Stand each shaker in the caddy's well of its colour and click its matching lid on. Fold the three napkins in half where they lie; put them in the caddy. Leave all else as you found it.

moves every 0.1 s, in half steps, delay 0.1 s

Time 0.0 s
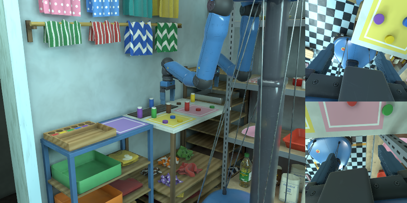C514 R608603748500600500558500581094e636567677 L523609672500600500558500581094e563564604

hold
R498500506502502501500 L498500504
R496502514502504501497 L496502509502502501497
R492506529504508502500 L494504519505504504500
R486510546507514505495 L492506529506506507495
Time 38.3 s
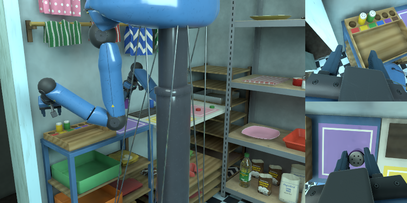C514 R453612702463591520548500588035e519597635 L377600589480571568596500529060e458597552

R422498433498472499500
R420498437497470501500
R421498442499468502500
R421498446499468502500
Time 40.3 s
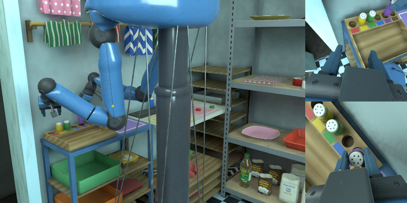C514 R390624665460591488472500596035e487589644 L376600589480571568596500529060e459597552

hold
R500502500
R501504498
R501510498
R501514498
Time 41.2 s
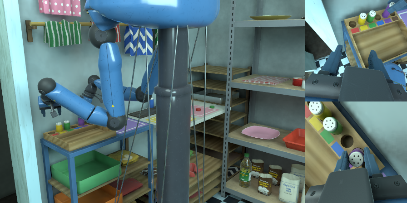C514 R390628665460591488472500596035e488589644 L376600589480571568596500529060e458597552

R500514500
R502516501
R500516500
R500514500
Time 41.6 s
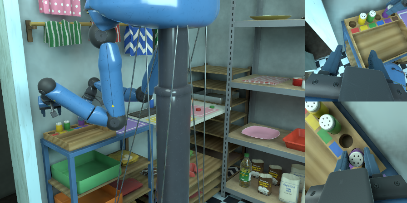C514 R390632665460591488472500596035e488589643 L376600589480571568596500529060e458597552

R501510498
hold
R500502500
hold
hold
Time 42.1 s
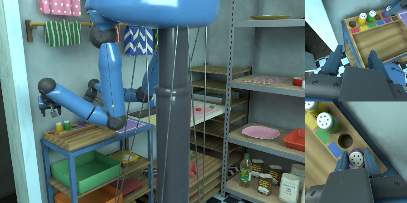C514 R390634664460591488472500596035e488589643 L377600589480570568596500529060e459597552

R502502501500500500514
R500500500500500500511
hold
hold
R500500500
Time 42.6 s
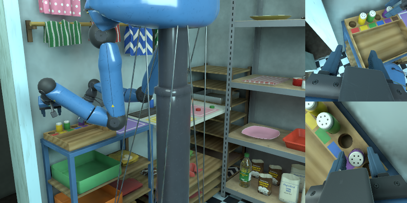C514 R390634664460591488472500596049e488589643 L376600589480571568596500529060e459597552

hold
R502496501
R504488502
R508472501
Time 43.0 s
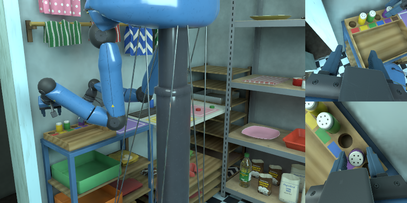C514 R391633665460591488472500596046e488589643 L376600589480571568596500529060e459597552

R512456503
R521446507
R536440513500502500500
R548452521500512500505
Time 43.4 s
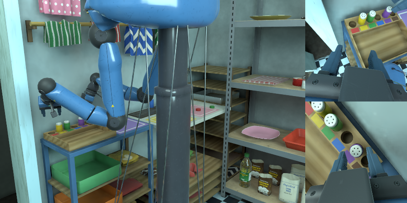C514 R394623666459591488472500596046e490590643 L376600589480571568596500529060e458597552

R557474529500522500500
R567492536501528498504
R576496540500532500500
R580496541500532500500
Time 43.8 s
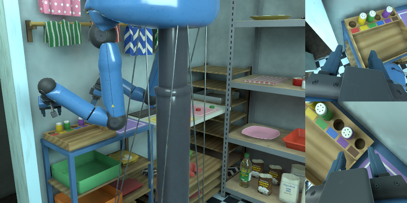C514 R408618673458591496489500599051e498593642 L377600589480570568596500529060e458597552

R580496541500532500500
R580496541500532500503
R582498542501530498500
R583498545501528498504
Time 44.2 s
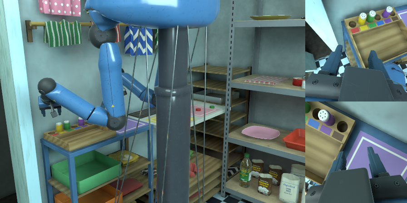C514 R426617682458590506514500599050e510596638 L377600589480570568596500529060e458597552

R582498547500528500500
R584498547500526500500
R584500547501526498500
R581500548501528498500
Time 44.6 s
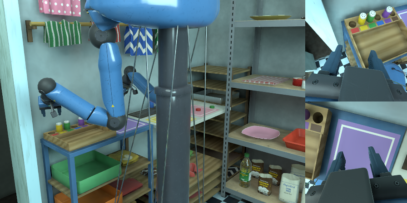C514 R445616693460590515534500594054e519597634 L377600589480570568596500529060e458597552

R575502548500530500500
R573502547500532500503
R574504550501532498500
R577504553501530498504
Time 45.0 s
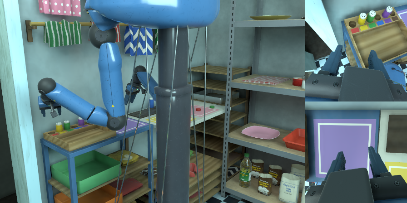C514 R462617703464590523555501583054e523597630 L377600589480570568596500529060e458597552

R581504555501528498500
R581502555501526498500
R581502555500526500500
R581504555500526500500
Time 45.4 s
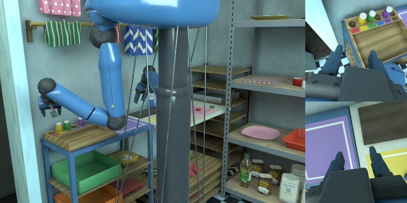C514 R480617715470591530572500570058e524597629 L377600589480570568596500529060e458597552

R581504555501528498500
R581504555501528498505
R583504556501528498500
R583502556501526498503
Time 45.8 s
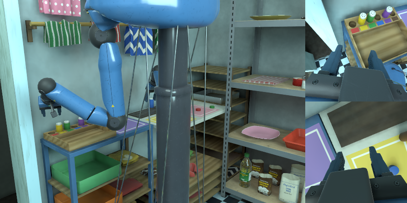C514 R498618727477591535585501553058e523597633 L377600589480570568596500529060e458597552

R582504553501526498500
R582504553501528498500
R584502554501528498500
R576502551500524500500
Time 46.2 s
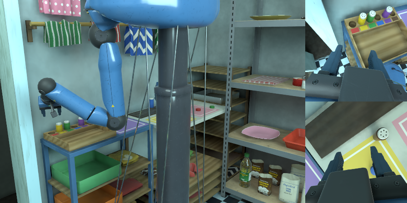C514 R517619739485591539594500535061e523597640 L377600589480570568596500529060e458597552

R561502540500520500500
R543500527501514498500
R527500518501508498500
R514500508500506500500
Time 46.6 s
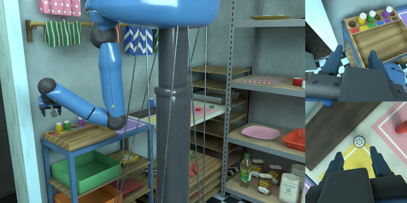C514 R529620746491591541598500522061e525595648 L377600589480571568596500529060e458597552

R505498504502502501504
hold
hold
hold
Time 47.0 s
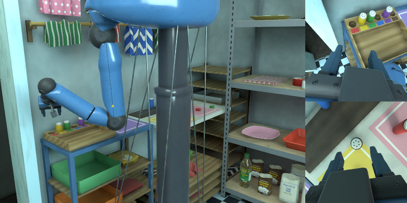C514 R530620747491590542598500521065e526595649 L377600589480571568596500529060e458597552

R500500500500500500497
hold
hold
R499504502
R498510504
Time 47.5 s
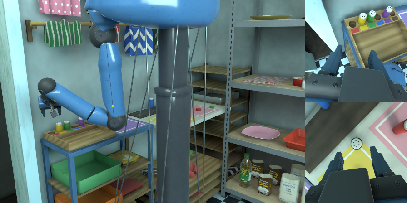C514 R530620747491590542598500521062e526595649 L377600589480571568596500529060e459597552

R498520510
R498530514
R498540521499502497500
R496548524
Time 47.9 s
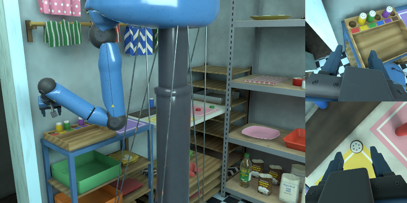C514 R530625750491591541598500520062e526595649 L377600589480571568596500529060e459597552

R495544522500500500500
R497534516
R500522511
R499512506
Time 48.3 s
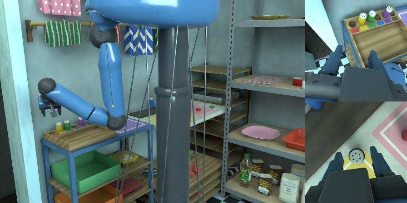C514 R529635755492591541598500520062e525595652 L377600589480571568596500529060e458597552

R499504502
hold
R500500500500500500460
R500500500500500500460
R500500500500500500460
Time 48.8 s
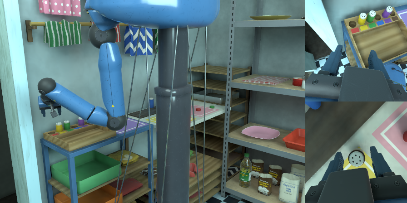C514 R529636755492591541598500520062e525594652 L377600589480571568596500529060e458597552

R501500498500500500460
R501500498500500500460
hold
hold
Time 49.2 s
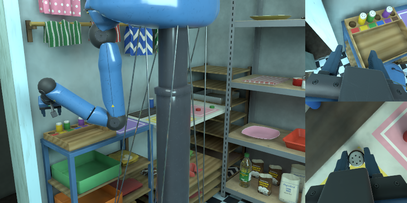C514 R529636755492591541598500520034e525594652 L377600589480571568596500529060e459597552

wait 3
R500490500
R500478500
R499462502
R500446500
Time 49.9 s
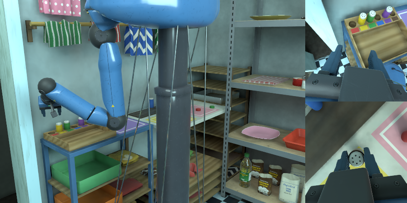C514 R529633755492591541598500520034e525594652 L377600589480571568596500529060e459597552

R495424496
R488414493
R470434483500492500500
R454462471500484500500
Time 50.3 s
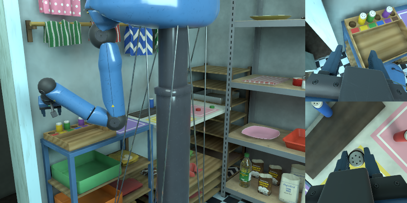C514 R527616754492591541598499521034e525594655 L377600589480571568596500529060e459597552

R437482460500478500500
R425492452500472500500
R418498447500470500500
R416498446499472502500
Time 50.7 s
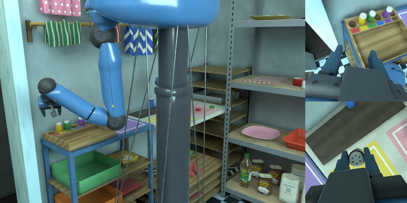C514 R512613744485591539592499538034e523595651 L377600589480571568596500529060e459597552

R416498446499472502500
R416498446500470500500
R415498446500472500500
R415498446499472502500
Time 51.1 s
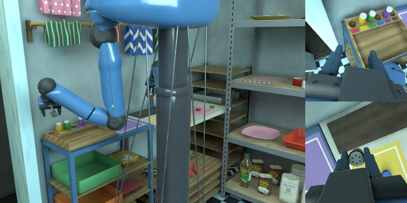C514 R493612732477591535582499557034e521596643 L377600589480571568596500529060e458597552

R415498446497470501500
R415496446499470502500
R417496444499470502500
R419498445500470500500
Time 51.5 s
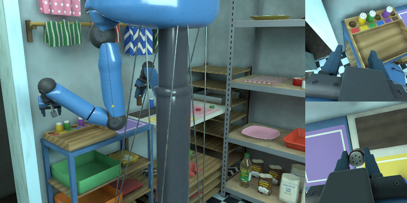C514 R474612720469591529567499574034e520597639 L377600589480571568596500529060e459597552

R420498448500468500500
R422498449499468502500
R420498448499468502500
R419500445499468502500
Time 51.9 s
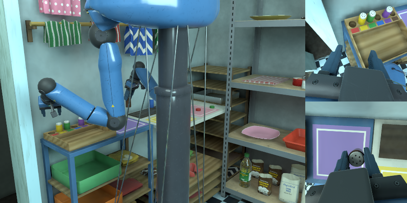C514 R457611708464591521547499588034e518597638 L377600589480571568596500529060e459597552

R417500444500468500500
R415498444500468500500
R421498446497468501500
R425498448497466501500
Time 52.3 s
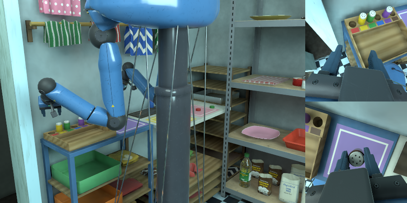C514 R438612695460591511524499597034e513596640 L377600589480571568596500529060e459597552

R428498449499466502500
R428498449499466502500
R429500452500468500500
R431500453500468500500
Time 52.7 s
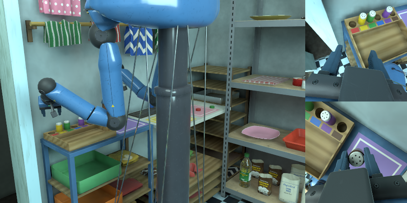C514 R422612684458591500498500600034e506595643 L377600589480571568596500529060e459597552

R438498456499468502500
R443500460499470502500
R445518472500478500500
R448536484500488500500
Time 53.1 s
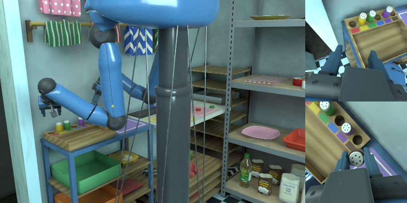C514 R408612674459591490475500597034e497592645 L376600589480571568596500529060e459597552

R459546495500494500500
R472548505
R483536508
R491520505
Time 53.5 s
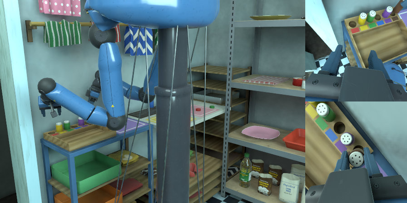C514 R400623673461591488471500596034e492590646 L376600589480571568596500529060e459597552

R497508503
hold
hold
R500502500
R498504499
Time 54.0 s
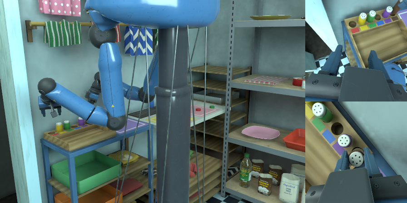C514 R399624674460591488471500596034e491590646 L376600589480571568596500529060e459597552

R499508497
R501512498
R501514498
R500514500
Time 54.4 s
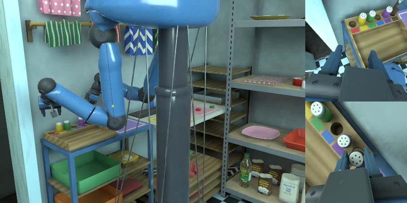C514 R399626674460591488471500596034e492590646 L376600589480571568596500529060e458597552

R500514500
R500514500
R500516500
R500514500
